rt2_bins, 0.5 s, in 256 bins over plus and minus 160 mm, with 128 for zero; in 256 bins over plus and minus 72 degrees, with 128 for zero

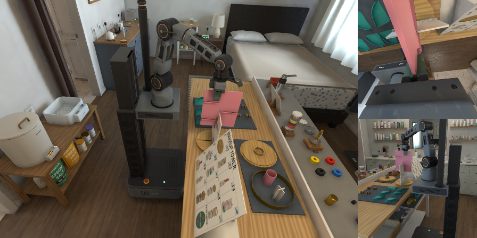R 375 -217 356, 0 0 -100, -5 -100 0, 5. Base. Camera 179 -1075 900, 0 77 -64, 100 3 3

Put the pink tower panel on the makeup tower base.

0 126 129 61 128 128 128 255 128 128 128
